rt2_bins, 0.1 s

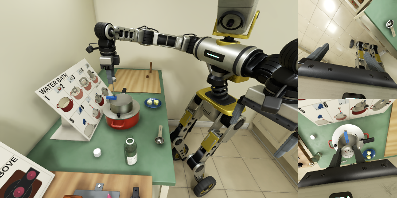R 574 -152 246, -1 -2 -100, -42 -91 2, 36. L 300 355 261, 0 0 -100, 0 -100 0, 110. Base. Camera 673 460 530, -37 -75 -55, -91 42 3

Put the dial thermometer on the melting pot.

0 128 128 119 128 128 128 194 128 128 128 128 128 128 0 128 128 128
